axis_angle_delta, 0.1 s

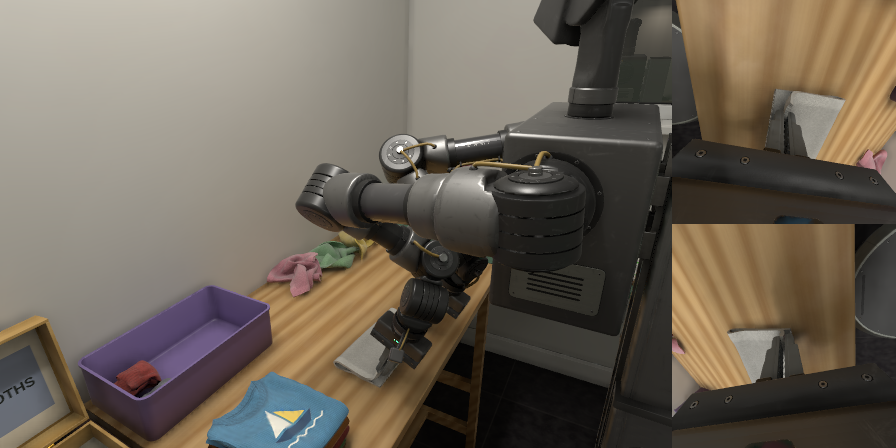R 334 -89 25, 41 -1 -91, -91 3 -41, 5. L 346 117 25, 41 0 -91, 91 -3 41, 3. Base. Camera -9 794 662, 52 -77 -37, -83 -55 -4

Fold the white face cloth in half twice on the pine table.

right position: -0.1 0.0 0.0; rotation: 0.78 0.62 -0.01 0.3; gripper: 2.0
left position: -0.3 0.0 0.0; gripper: 0.9
base: 0.0 0.0 0.0
